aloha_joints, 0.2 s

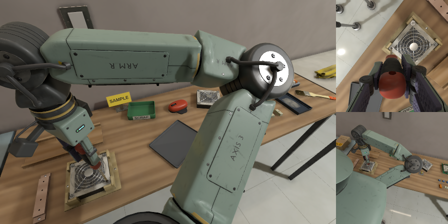R joints 59 113 -56 132 -50 97 -50, 486 87 205, 0 0 -100, 74 68 0, 31. Torso joints 606. Base. Head -20 44. Camera 233 -28 540, 68 -25 -69, -34 -94 0
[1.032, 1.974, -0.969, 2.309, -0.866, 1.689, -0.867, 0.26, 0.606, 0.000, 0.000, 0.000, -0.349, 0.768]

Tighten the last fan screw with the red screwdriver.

[1.040, 1.992, -0.982, 2.303, -0.866, 1.679, -0.371, 0.18, 0.605, 0.000, 0.000, 0.000, -0.348, 0.768]
